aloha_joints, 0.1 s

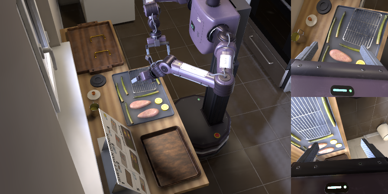R joints 65 41 -61 128 -83 -2 -88, 347 -17 183, -3 46 -89, -98 16 12, 110. L joints 98 68 -99 119 -49 5 -116, 500 146 201, 33 -51 -79, -94 -25 -23, 110. Torso joints 778. Base. Camera 826 1366 1592, -17 -61 -78, -96 28 -1
[1.705, 1.183, -1.730, 2.078, -0.858, 0.079, -2.029, 1.00, 1.136, 0.720, -1.063, 2.232, -1.457, -0.035, -1.535, 1.00, 0.778, 0.000, 0.000, 0.000]

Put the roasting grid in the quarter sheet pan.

[1.673, 0.974, -1.752, 1.923, -0.856, 0.085, -2.037, 1.00, 1.295, 0.624, -1.284, 2.175, -1.456, -0.040, -1.471, 1.00, 0.778, 0.000, 0.000, 0.000]
